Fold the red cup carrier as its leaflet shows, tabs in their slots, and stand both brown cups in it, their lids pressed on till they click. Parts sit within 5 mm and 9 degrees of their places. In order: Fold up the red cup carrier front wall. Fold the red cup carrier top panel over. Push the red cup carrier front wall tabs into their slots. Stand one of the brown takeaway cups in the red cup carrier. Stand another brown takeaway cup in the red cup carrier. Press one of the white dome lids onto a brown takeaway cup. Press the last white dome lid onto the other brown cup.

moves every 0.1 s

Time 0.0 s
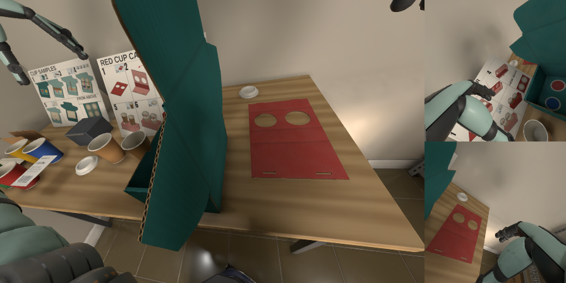C547 R526509275500600500550500586081t513490603i518589604m503590605e580488228 L425509316500600500450500414081t513510603i518411604m503410605e377525274 E534529

R500499498 L500498498
R500495497e498492493 L500494497e499495497
R499486496501500499500e495475480 L499486496501500500500e495484490
R498476494e492463473 L498477494e492473485
R498472494501500500500e491461474 L498471494501500499500e494468487
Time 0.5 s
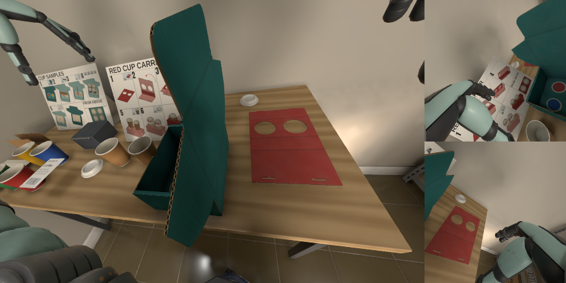C545 R528510277501600501551499586081t513490603i518589604m503590605e580486223 L427510319500600501449501414081t513510603i518411604m503410605e377526275 E534529

R500473497e491466479 L500472497e497470494
R502477501e493471485 L502477501e499474498
R503483504500500501500e495474489 L503482503e498477499
R503490503e497477492 L503488503500500501500e496480497
R502496501500500501500e499487496 L502495501499500501500e498490500
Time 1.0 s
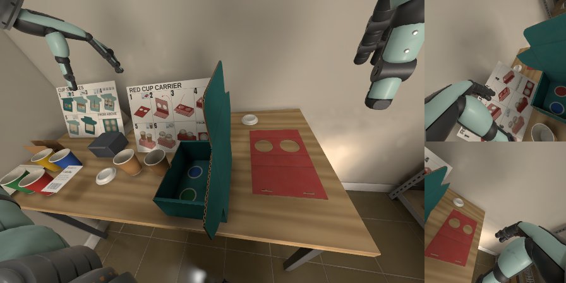C542 R534517287500600500552500585081t513490603i518589604m503590605e581486221 L433517329500600500448500415081t513510603i518411604m503410605e381528281 E534529

R502500499 L501499499
R502500499500500500500
hold
hold
R499497497
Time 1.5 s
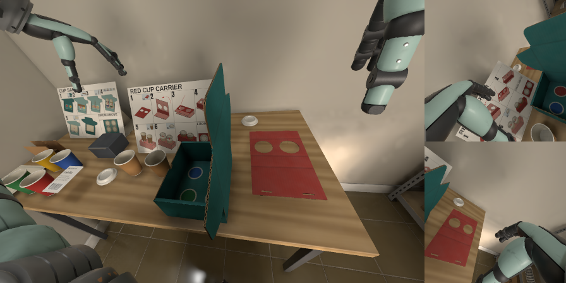C542 R534517287500600500552500585081t513490603i518589604m503590605e581485221 L434517330500600499448499415081t513510603i518411604m503410605e381527282 E534529

B500496503
B500490508
B499485513
B499479518
B500472524
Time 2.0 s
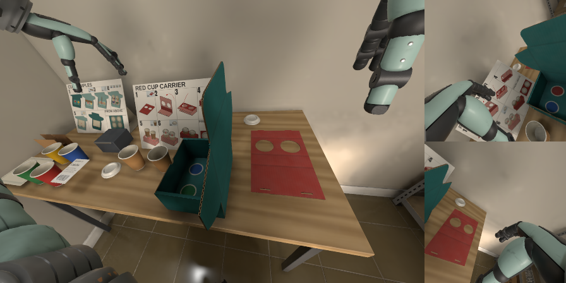C542 R535517287500600500552500585081t513490603i518589604m503590605e582485221 L434517329500600500448500415081t513510603i518411604m503410605e382527282 E534529

L501497497 B500466529
B499461533
B499456537
B500451541
B500446545
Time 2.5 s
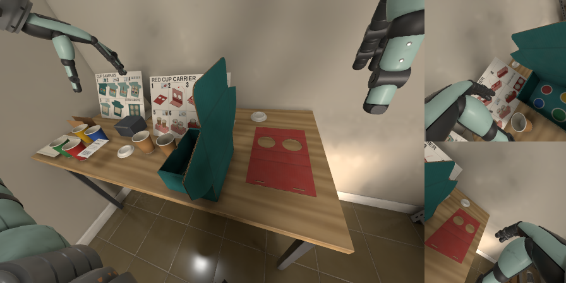C542 R534517287500600500552500585081t513490603i518589604m503590605e580485221 L434517330500600500448500415081t513510603i518411604m503410605e381528286 E534529

B500442548
B501439551
B501436554
B501433556
B501432557
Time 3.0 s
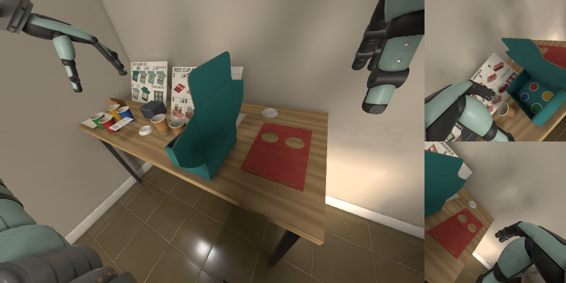C542 R534517287500600500552500585081t513490603i518589604m503590605e582485221 L434517330500600500448500415081t513510603i518411604m503410605e382528282 E534529

B501430559
B501429560
B501429560
B501429559
B501429559
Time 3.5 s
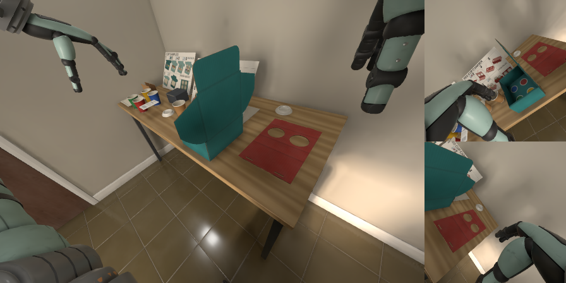C541 R534517287500600500552500585081t513490603i518589604m503590605e578485222 L434517330500600500448500415081t513510603i518411604m503410605e380528287 E534529

B501431558
B501433557
B501435555
B500438552
B500441549
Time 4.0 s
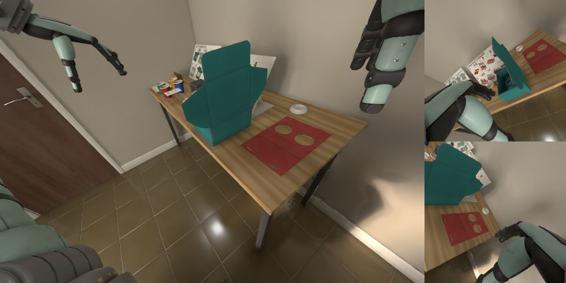C541 R534517287500600500552500585081t513490603i518589604m503590605e578485222 L433517330500600500448500415081t513510603i518411604m503410605e380528286 E534529

B500446546
B500449543
B500454538
B500459534
B500465530
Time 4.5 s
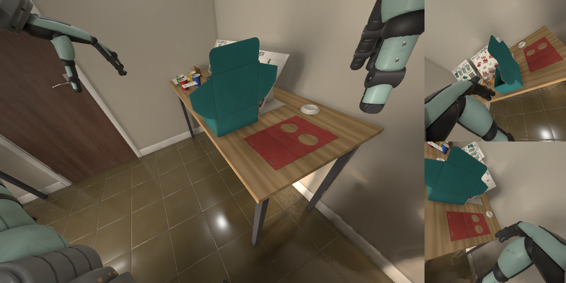C541 R534517287500600500552500585081t513490603i518589604m503590605e579485222 L433517330500600500448500415081t513510603i518411604m503410605e380528285 E534529

B500470525
B500476520
B499482515
B499488510
B500494505
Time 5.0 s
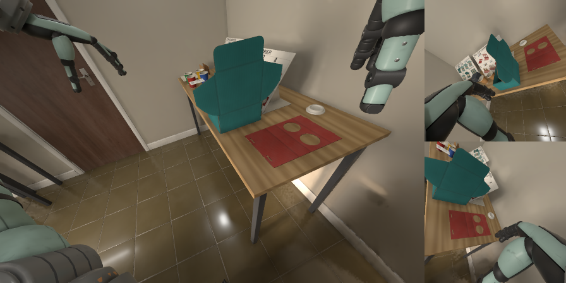C541 R534517287500600500552500585081t513490603i518589604m503590605e580485222 L433517330500600500448500415081t513510603i518411604m503410605e380528283 E534529

hold
hold
hold
hold
hold
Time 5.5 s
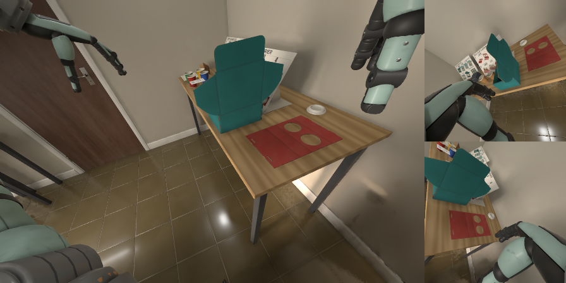C542 R534517287500600500552500585081t513490603i518589604m503590605e581485221 L434517330500600500448500415081t513510603i518411604m503410605e381528282 E534529

hold
R499501499500500502500
R495505501499499505500e502503504
R492509503499499509500e504505505
R487513503499499514500e507508507
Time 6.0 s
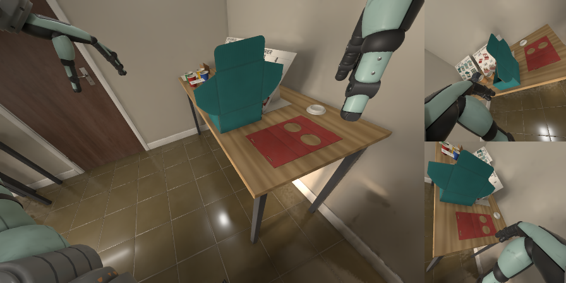C542 R531520288490599498551507586081t513490603i518589604m503590605e582486222 L434517330500600500448500415081t513510603i518411604m503410605e381527282 E534529

R482516503498500520500e510510508
R477517503496501526500e512513510
R471516502494502531500e514516511
R466514500492505537500e516519511
R464508499489509543500e518522511
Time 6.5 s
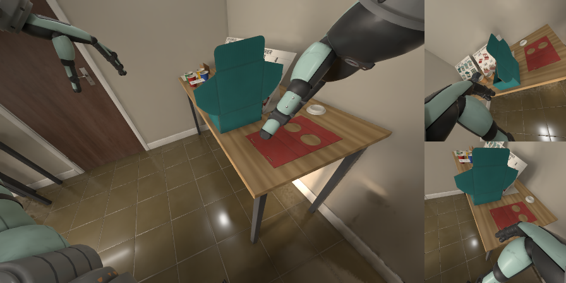C542 R513529289437577489541545580081t513490603i518589604m503590605e588493227 L434517330500600500448500415081t513510603i518411604m503410605e381528282 E534529

R464499500485514549500e520525511
R467489502480518554500e521528510
R475480507474522557500e521530509
R488475515468526559500e521532508
R503472524463529561500e521536508
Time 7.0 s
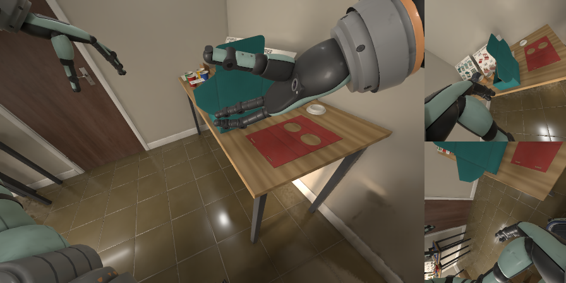C542 R498517295402483512488594532081t513490603i518589604m503590605e598507232 L433517329500600500448500415081t513510603i518411604m503410605e381528282 E534529

R520477533458531562500e521538506
R537488540455532563500e520538503
R552504543453533561500
R562523541452534559500
R567542535453534557500
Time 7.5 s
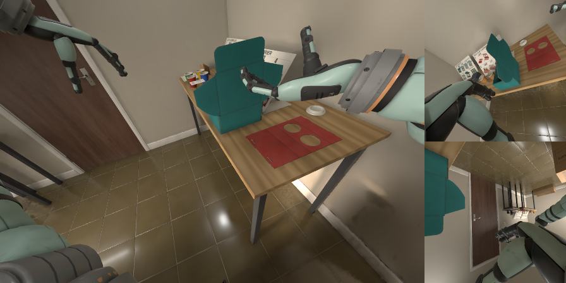C541 R526520321483462591407537499081t513490603i518589604m503590605e608526234 L434518330500600500448500415081t513510603i518411604m503410605e381528282 E534529

R567558525454535553500
R564570511456535548500
R557576497460535543500
R548577485463535537500
R540572475466533530500
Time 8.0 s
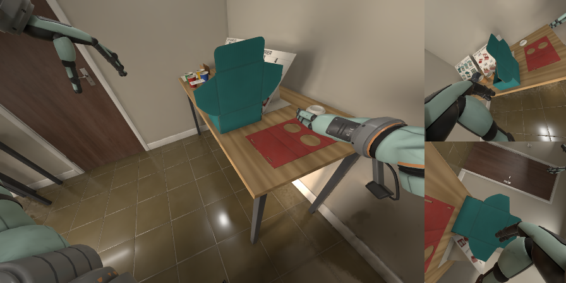C541 R558563323542550576420481557081t513490603i518589604m503590605e615544230 L433518330500600500448500415081t513510603i518411604m503410605e381528282 E534529

R532564469470530525500e506521492
R524555466474526519500e505522493
R518546467478523514500e503517495
R514534471482519510500e502512495
R509525475486514507500e501509496
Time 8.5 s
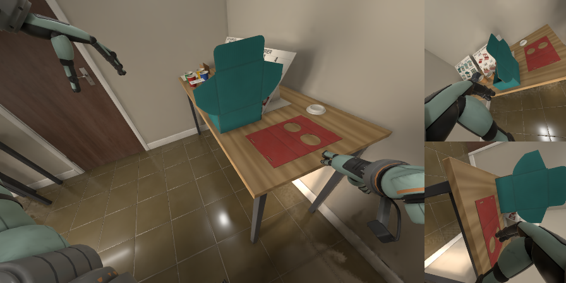C542 R570590305545585527456494590081t513490603i518589604m503590605e617553225 L433517330500600500448500415081t513510603i518411604m503410605e381528282 E534529

R506516481490510505500e501506497
R504508489494506503500e500504499
R501502496
hold
hold
hold
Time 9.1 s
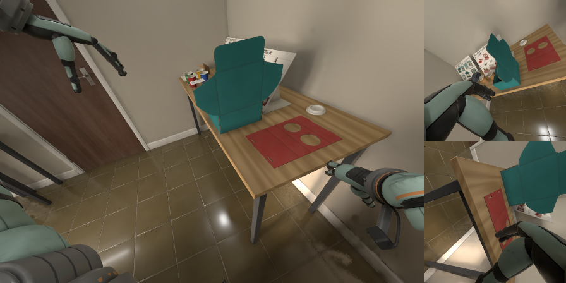C542 R571594301543588517463500593081t513490603i518589604m503590605e618555224 L433517330500600500448500415081t513510603i518411604m503410605e381528282 E534529

hold
R501498498
R501497497
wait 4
L500499499
L500500499500500499500
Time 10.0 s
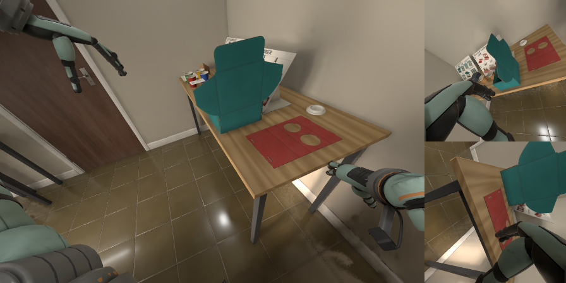C542 R572593301543588517463500593081t513490603i518589604m503590605e618555224 L433518330500600500448500415081t513510603i518411604m503410605e381528282 E534529

L499501500
L499503501499500498500e500505503
L499505502498500497500e500508504
L499506503498500497500e500508504
L500508504499501497500e499510503
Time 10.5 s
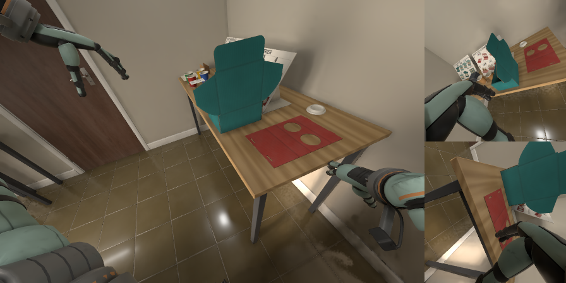C542 R571593301543588517463500593081t513490603i518589604m503590605e618554224 L433520331505600497448500415081t513510603i518411604m503410605e380531282 E534529

L501510505498501496500e498512503
L501512506497501495500e498513503
L502513507497502494500e499514505
L505515508497502494500e501517508
L508516509497503494500e501518508
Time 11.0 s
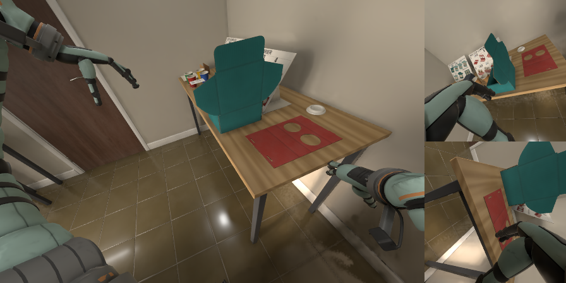C542 R572593301544588517463500593081t513490603i518589604m503590605e618554224 L434528336514599492445501416081t513510603i518411604m503410605e379539284 E534529

L512518510497504493500e503519511
L516519511496505493500e505520513
L520520511496506493500e508520516
L526520511496507492500e510522518
L532519510497508492500e513519521
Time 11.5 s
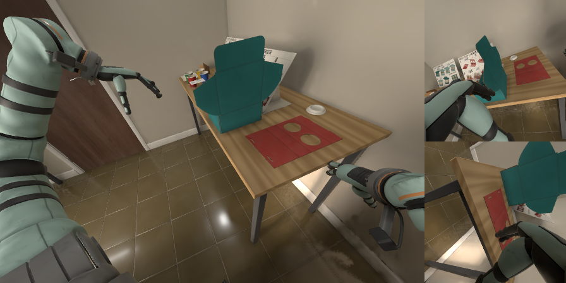C542 R572593301544588517463500593081t513490603i518589604m503590605e618554224 L444540343526595483437503423081t513510603i518411604m503410605e382550292 E534529

Re500502500 L537518508497509493500e517517522
L543516505497511494500e521515525
L549513502498512494500e524512526
L553512499499512495500e526510526
L556509496500513496500e530505527
